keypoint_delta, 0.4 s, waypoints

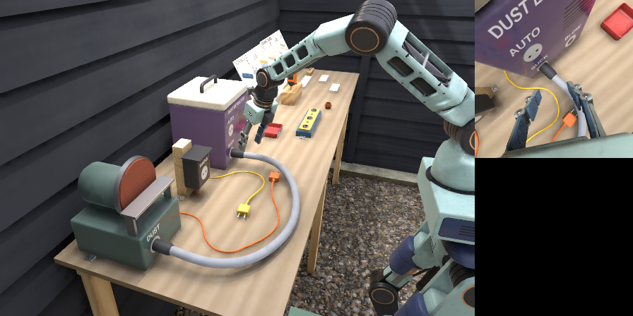R 41 585 1139, -20 94 29, 76 -5 65, 65. Base. Camera 1558, -1 50 87, 100 1 0

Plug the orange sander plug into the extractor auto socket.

R510492429512494560547493496 B500500500
